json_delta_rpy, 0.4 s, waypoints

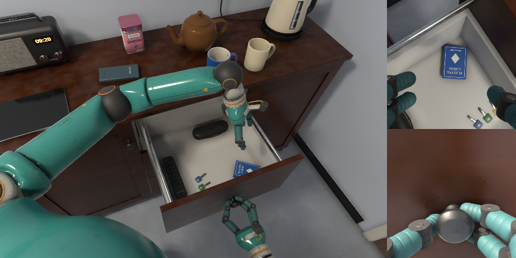R 410 -179 84, 71 70 -11, 70 -71 0, 13, tips 0 -16 144, 12 16 144, -12 11 147. L 579 -138 228, 5 -36 -93, -99 -16 1, 73, tips 0 46 145, 12 -44 147, -12 -45 146. Camera 111 -139 862, 54 20 -82, 39 -92 4

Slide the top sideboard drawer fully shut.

{"right": {"position": {"x": -0.1, "y": -0.1, "z": 0.1}, "rotation": {"roll": -0.1, "pitch": 0.1, "yaw": -0.1}, "grip": 0.00, "thumb": {"thumb_x": 0.0, "thumb_y": 15.2, "thumb_z": -6.9}, "index": {"index_x": 0.0, "index_y": -7.1, "index_z": -1.9}, "middle": {"middle_x": 0.0, "middle_y": -16.0, "middle_z": -7.0}}, "left": {"position": {"x": 3.4, "y": 19.5, "z": 58.6}, "rotation": {"roll": 0.5, "pitch": -0.1, "yaw": -0.5}, "grip": 0.59, "thumb": {"thumb_x": 0.0, "thumb_y": 0.2, "thumb_z": 0.0}, "index": {"index_x": 0.0, "index_y": -0.3, "index_z": 0.0}, "middle": {"middle_x": 0.0, "middle_y": -0.3, "middle_z": 0.0}}}
